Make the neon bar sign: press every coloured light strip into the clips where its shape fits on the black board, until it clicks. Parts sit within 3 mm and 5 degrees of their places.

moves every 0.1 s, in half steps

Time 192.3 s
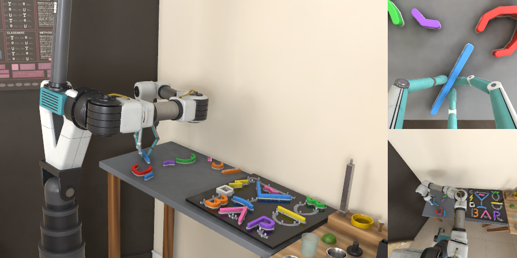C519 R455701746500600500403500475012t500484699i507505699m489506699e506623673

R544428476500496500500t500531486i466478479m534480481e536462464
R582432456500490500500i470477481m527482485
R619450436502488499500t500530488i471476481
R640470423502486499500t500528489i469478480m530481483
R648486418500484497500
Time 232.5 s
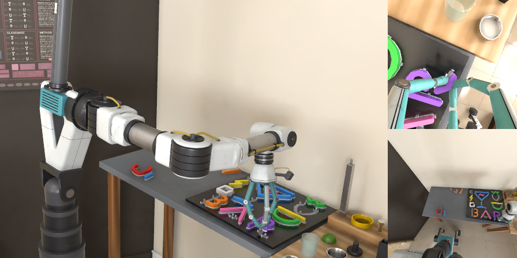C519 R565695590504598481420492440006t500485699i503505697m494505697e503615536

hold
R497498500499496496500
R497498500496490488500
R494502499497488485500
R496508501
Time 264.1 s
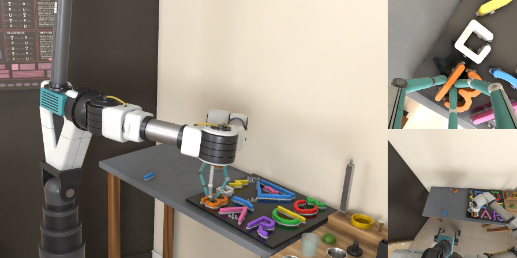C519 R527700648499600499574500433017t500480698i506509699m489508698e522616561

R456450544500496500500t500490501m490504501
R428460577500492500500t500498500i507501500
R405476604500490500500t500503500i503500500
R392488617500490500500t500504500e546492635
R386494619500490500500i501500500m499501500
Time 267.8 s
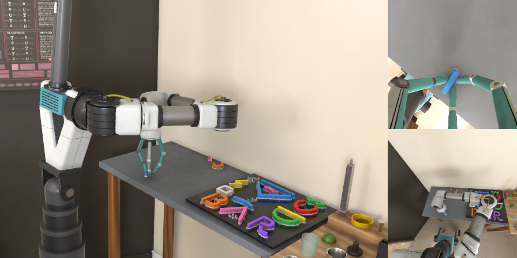C519 R467698697500600500585500447013t500483699i511506699m493505700e529616634

R603448468500508500500t500519493i478487490m520487489
R631466449500510500500i484489492e526480358
R643480436500512500500t500518494i486488493m517486491e519488345
R646490426499512498500e509494345
R645496424499512498500m516486491e499500352
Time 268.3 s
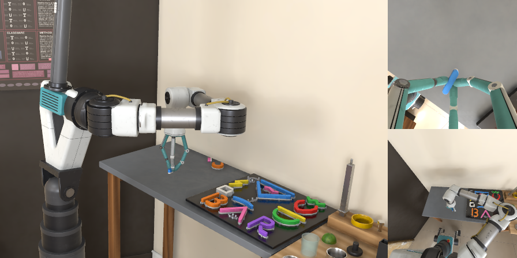C519 R493692686499600500581501441006t500485698i505505697m496505698e534613608

R645496424499512498500e491502361
R645498424499512498500e485502370
R645498424499512498500i486487493m515485491
R645498424499512498500
R645496424500512497500
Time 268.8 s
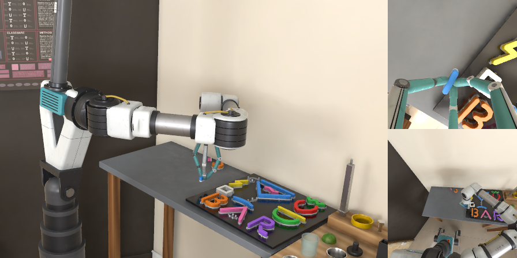C519 R524691670499600500575500434006t500485699i505504697m496505698e530613582

R644496423500512497500
R644498423500512497500i487487493m514484492
R641502425499512498500
R627508433499510498500
R605510444499508498500e492500479
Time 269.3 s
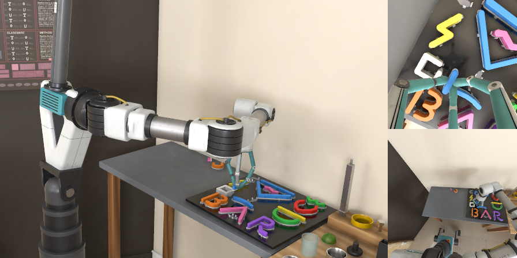C519 R554692654499600500570500428006t500485699i505504697m496504698e526614570

R573512462500506497500e497498492
R545510477
R519506489i488487494m513484492
hold
hold
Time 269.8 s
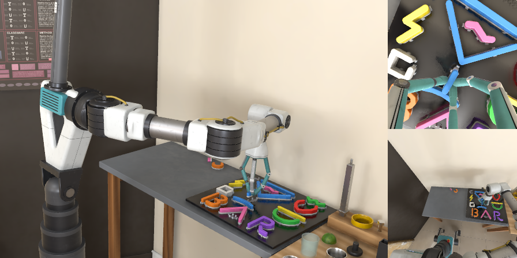C519 R564695649500600500568500426006t500485699i505504698m496504698e526614568

hold
hold
Ri489487494m513483492
hold
R497496502
hold
Rt499519493i490487494m512483492
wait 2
R500498497498506504500
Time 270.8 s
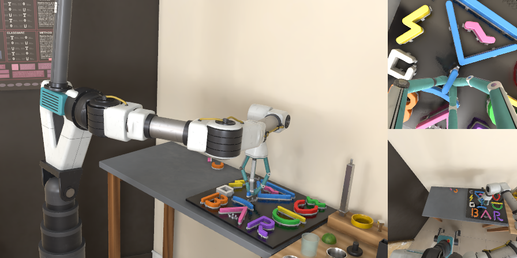C519 R564694649501600500568500426006t500484699i505503698m496504698e526614568

R502500496496512508500
R502506496496512508500i491487495m511483493
R500514497
R499518498
R497518500
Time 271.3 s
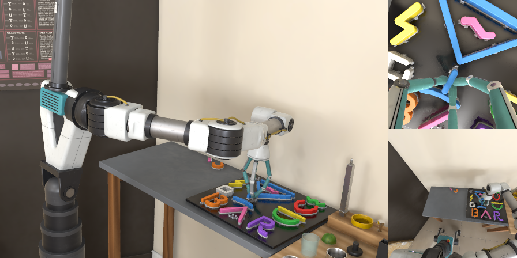C519 R565697648496600498563501422006t500484699i506503698m496503698e527615570

R497516500
R497512500
R497510500t499520493i492487495
hold
hold
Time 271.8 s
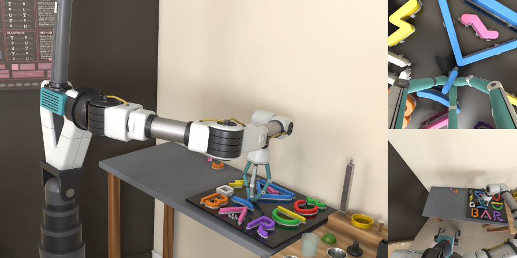C519 R565700648496600498563501422006t500484699i506503698m496503698e527616571

hold
hold
Rt500510497i496493498m505491497
R496496501t500499500i500500501m500500501
Ri501500500m499500500
R497494502t500499500i501501500m499501500
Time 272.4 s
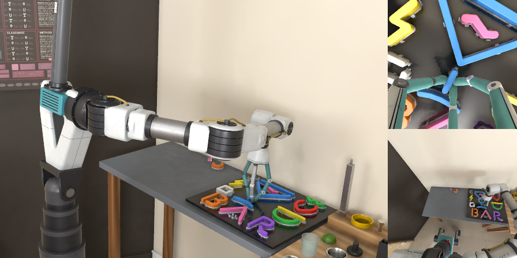C519 R565700648497600498563501422009t500482699i507504699m496505699e527616571

R498490501t500499499i502500499m498500499
R498484501t500498500i503501500m497501500
R497476500t500491500i513506500m486506500
R497472500500502500500t500490501i514508501m484508501
R500476503500514497500t500494501i510506501m488506501
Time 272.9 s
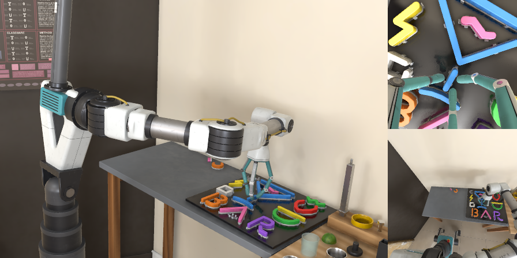C519 R565697648497600498563501422031t500474699i518510699m483510699e527615570

R501482509504528495500t500500501
R505488516507548490500t500503500
R507492520511564487500
R507496520512562489500
R505498516510552493500
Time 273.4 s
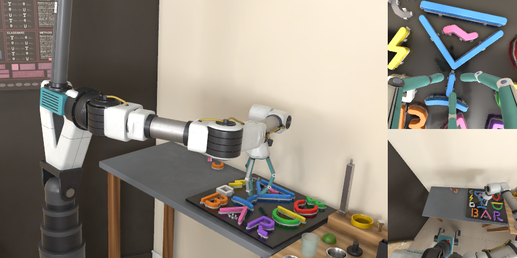C519 R566695652503600503535502406037t500474700i521512699m479513700e526615569

R503504510506532495500
R501510504
R498518501
R497522500
R497526500
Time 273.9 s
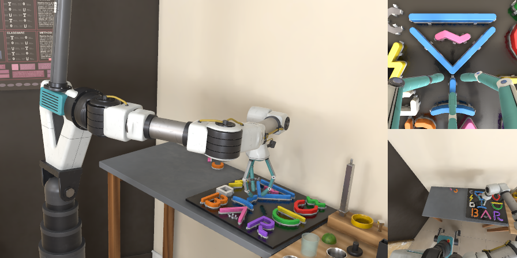C519 R567697653505600506521504402036t500475700i521512699m480512698e526615569

R498532501
Rm497500503
Rm496500504
Rm495499505
Rm494499506
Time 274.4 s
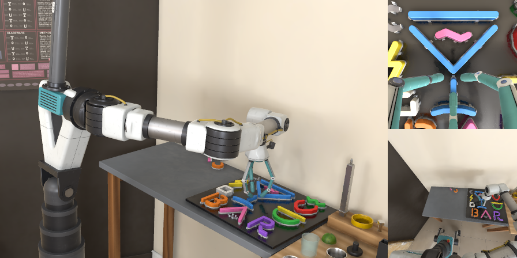C519 R567698653505600505521504402036t500475700i521512699m481513696e526616569

Rm494499507
Rm493499507
R502520499m492499507
R502512499m492500507
R495498511500496497500m491500507
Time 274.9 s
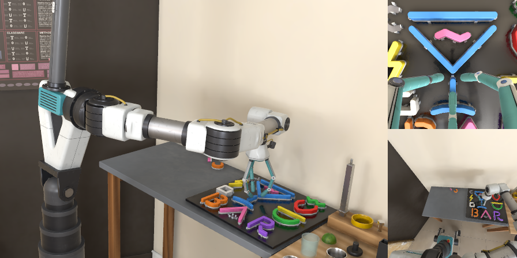C519 R567697653504600505521504402036t500475700i521512699m481512699e526616570

R486480528500492497500m491500507e504488509
R466472562500484497500m491500505
R443472598499476498500m491497502
R427476627497468500500m500499498
R419484640496464501500m505500496
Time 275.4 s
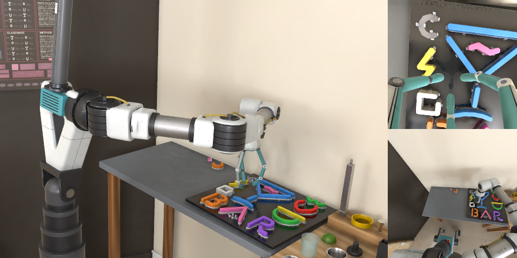C519 R559693670504600504535502406040t500475700i521512699m473512703e530614579

R418492646497462502500m506501496
R420496645497462502500e517496633
R418496643497462502500
R418498643497462502500
R418500643497462502500
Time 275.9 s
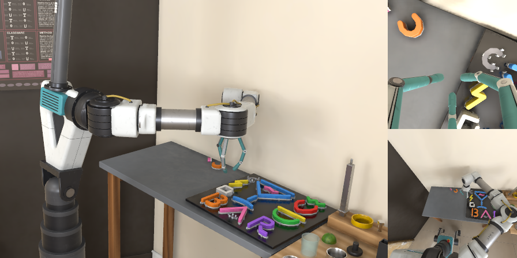C519 R543692700502600501559500420038t500475700i521512699m478513700e533613607

R420502642497464502500
R424506634498466501500
R432510618498470501500
R449514589498476501500
R467516556501484502500
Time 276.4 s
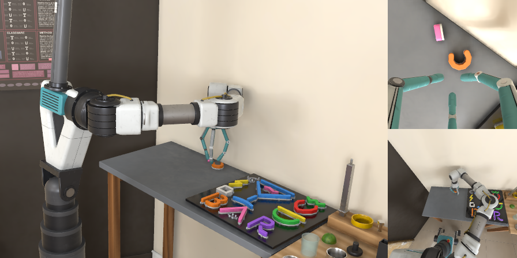C519 R529695725500600499575500434038t500475700i521512699m478513700e529615635

R481512528
hold
hold
hold
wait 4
R499500498
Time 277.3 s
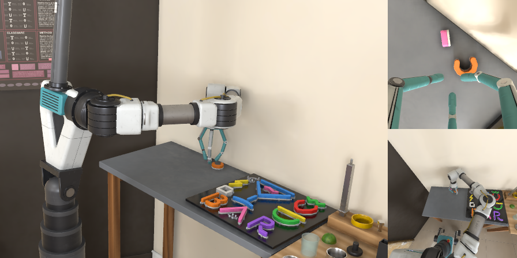C519 R528696727499600500577501436038t500475700i521512699m478513700e528616638

hold
hold
hold
hold
R499510498499500498500
R499522498
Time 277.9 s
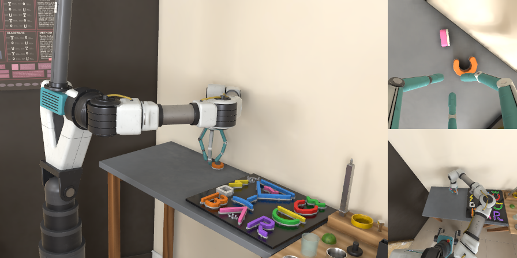C519 R528697727500600500577500436038t500475700i521512699m478513700e528616638

R499526498
R496522498
R491512494
R486504488
R479502481
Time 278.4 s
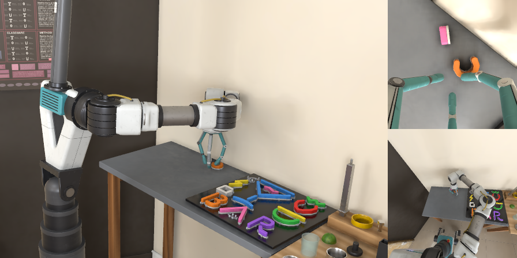C519 R527701726500600500577500436038t500475700i523512699m478513700e528618637

R473502473e508496480
R467502467
R464502464
R468502469i498501501
R475500476
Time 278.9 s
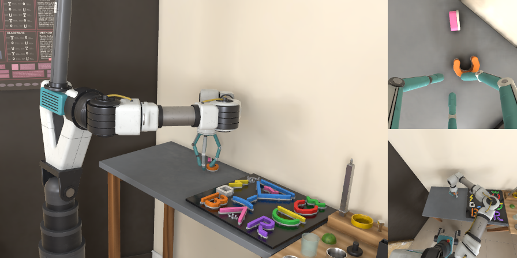C519 R522700720501600501577500436039t500475700i523512699m478513700e530617632

R484494485i497501501
R495488494
R524484505498498501500
R553486516
R563492519i501499500
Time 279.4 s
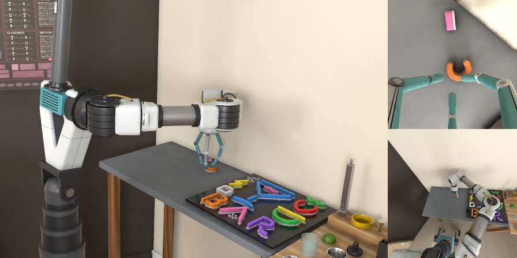C519 R526699720500600500577500437037t500475700i520513700m478513700e530616631

R559498517500498500500
R537500510
hold
hold
hold
hold
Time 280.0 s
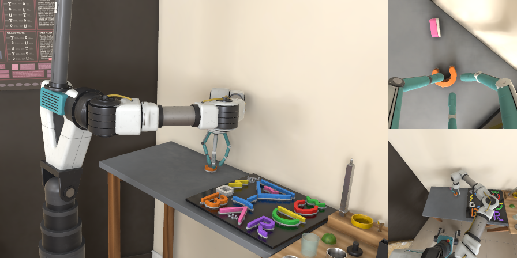C519 R532699722500600500578500437037t500475700i521512700m478513700e530617633

R500510500t500503500i496498500m503498500
R502522499500498497500t500505500i494497500m505497500
R502528499t500505500
R500520500t500505500i494497500m505497500
R497510500500500500500t500505500i495497500m505497500
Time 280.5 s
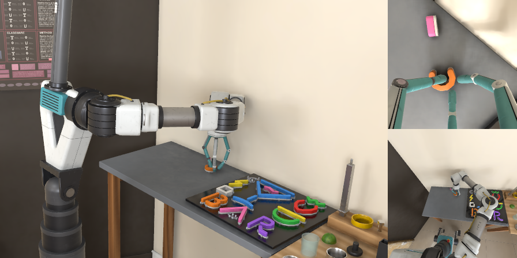C519 R533703722501600500579499438023t500481700i514508700m484509700e530618633

Rt500505500i495497500m505497500
Rt500505500i494497500m505497500
Rt500505500i494497500m505497500
Rt500501500i499499499m505497500
Rt500502499i497497498m502499499
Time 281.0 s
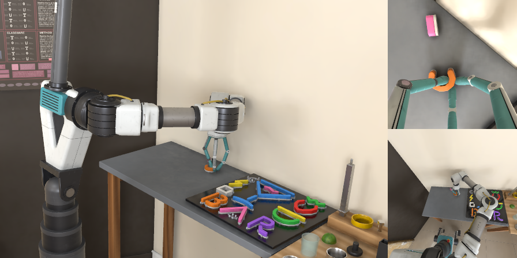C519 R533704722500600500578500438012t500485700i509506700m490506700e530619633

Rt500509497i489492495m510494496
R497496500t500516494i480488491m517490492
R497488500t500520493i477485489m521487490
R497474500500502500500i480485490m518487491
R501454494500510500500t500519493i484484491
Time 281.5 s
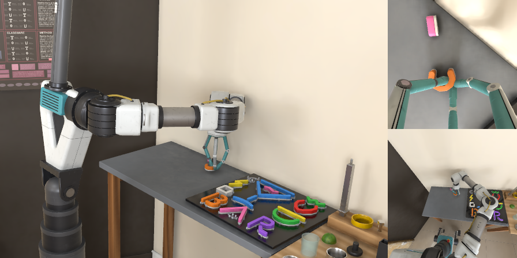C519 R533702722500600500578500437006t500487699i503506699m494505699e530618633

R503438488500524500500m516486491
R512438472500550500500
R518448460500574500500i485483491
R528464453500592500500
R532474452500600500500
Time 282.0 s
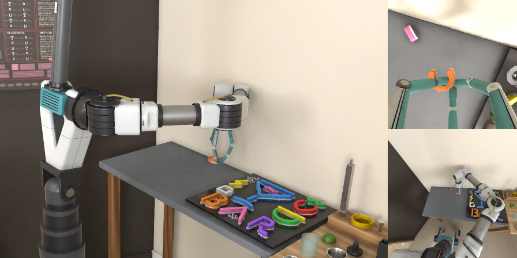C519 R537691715500600500544500410006t500487699i504505699m494505698e531613627

R538486453500602500500i486482492m515485492e508490457
R541492458499602498500
R546494462499602498500
R550496466499604498500
R551496468502604499500i487482491m514485492
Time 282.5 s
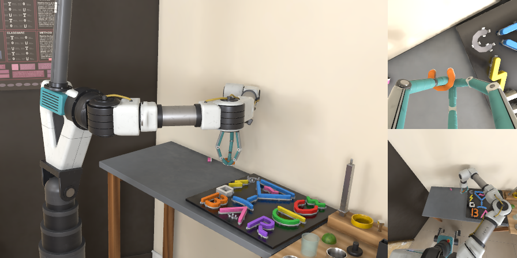C519 R546690706500600499472500404006t500486699i504505699m494504698e533612619

R551498468502604499500
R551498468502604499500
R551500468500602500500i488482492m513486492
R551502468500602500500
R549506469499600498500
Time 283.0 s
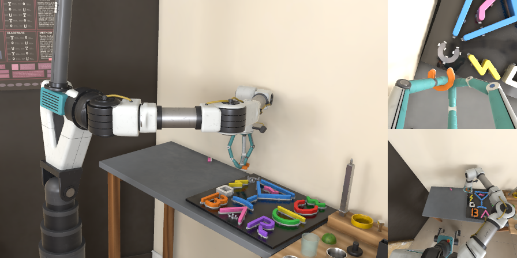C519 R558691700500600500414500449006t500485699i504504699m494504698e533613614

R546510474500590497500
R539512479500578497500t500521492i489482492m512486493
R529514486502556499500e500504497
R517512490500534500500
R506506495500516500500i490482493
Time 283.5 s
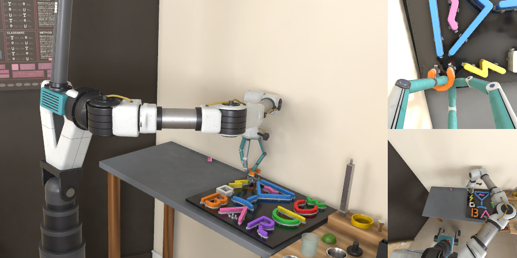C519 R565694696500600500400500491006t500485699i504504699m493503698e533613612

hold
Ri490481493m511486494
R497498500
hold
hold
R494498499503496500500
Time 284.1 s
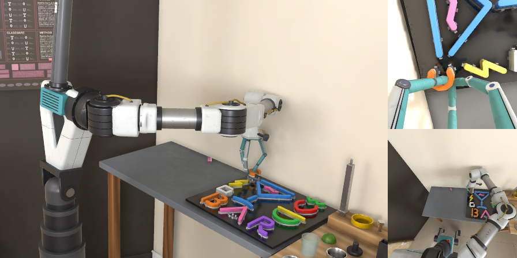C519 R565694696501600500400501493006t500485699i505503699m493503698e533613612

R492500496506492501500i490482493m510485494
R492508496506492501500
R493516497
R496520501
R498520501
